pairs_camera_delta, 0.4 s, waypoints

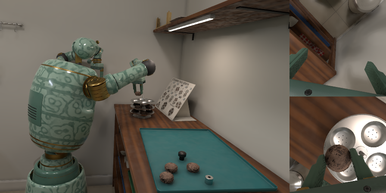R -47 -34 1583, 7 91 40, 86 15 -49, 46. L -376 -141 1665, -6 98 19, -72 -18 67, 110. Base. Camera 450, 6 -98 -19

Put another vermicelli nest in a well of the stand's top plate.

R: position x=+16 y=+12 z=+13 rotation rx=+0.1 ry=+0.0 rz=+0.0 grip=-3 | L: position x=+0 y=+0 z=+0 | base forward=+0 left=+0 turn_left=+0.0
